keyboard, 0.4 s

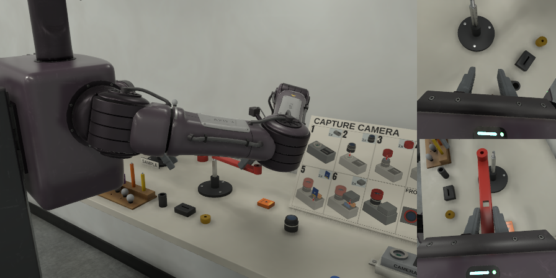R 99 477 1145, -43 77 47, 74 0 68, 23. L -135 518 1266, 52 85 -6, -10 0 -99, 42. Base. Camera 1483, -1 33 94, 100 3 0

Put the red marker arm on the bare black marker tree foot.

R> a42 r16 w80 q6 x23
